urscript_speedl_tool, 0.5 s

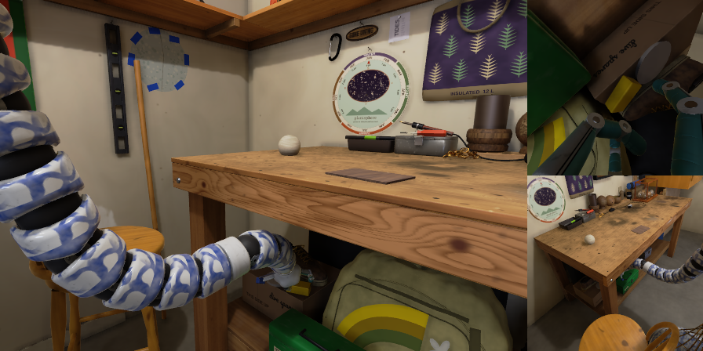R 100 545 918, 22 77 60, 27 -64 72, 91, tips 0 27 98, 58 33 147, -58 33 147. Camera 1057, 0 17 99, 100 0 0

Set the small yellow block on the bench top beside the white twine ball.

speedl(in_tool([-0.014, 0.006, 0.102, 0.11, 0.00, -0.01]), a=5)
rq_move(91)
set_thumb([0.000, 0.000, 0.000])
set_index([0.000, 0.000, 0.000])
set_middle([0.000, 0.000, 0.000])
